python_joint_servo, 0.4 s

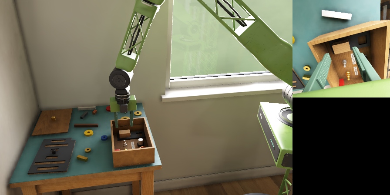R joints -5 45 114 -1 21 74, 786 60 73, 0 0 -100, -93 -36 0, 56. Torso joints 669. Base. Camera 494 939 681, 19 -87 -45, -98 -21 0
arm.servo_j([-0.084, 0.780, 1.991, -0.010, 0.370, 1.290])
arm.gripper.move(0.056)
torso.move(0.669)
base.move(0.000, 0.000, 0.000)

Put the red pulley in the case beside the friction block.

arm.servo_j([-0.027, 0.754, 1.927, -0.008, 0.458, 1.194])
